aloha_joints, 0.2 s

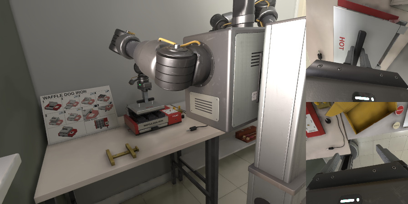R joints -39 137 52 117 -75 31 156, 451 -338 312, 0 0 -100, 0 -100 0, 110. L joints 107 4 -117 70 -71 25 62, 611 97 173, 0 0 -100, 100 -7 0, 18. Torso joints 723. Base. Camera -311 540 452, 85 -45 -27, -49 -87 -9
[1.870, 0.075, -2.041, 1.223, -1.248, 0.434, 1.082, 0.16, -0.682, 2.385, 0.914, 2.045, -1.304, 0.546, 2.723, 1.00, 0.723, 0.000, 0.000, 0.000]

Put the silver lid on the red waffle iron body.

[1.864, 0.079, -2.037, 1.230, -1.247, 0.425, 1.095, 0.00, -0.680, 2.383, 0.915, 2.050, -1.304, 0.545, 2.726, 1.00, 0.723, 0.000, 0.000, 0.000]
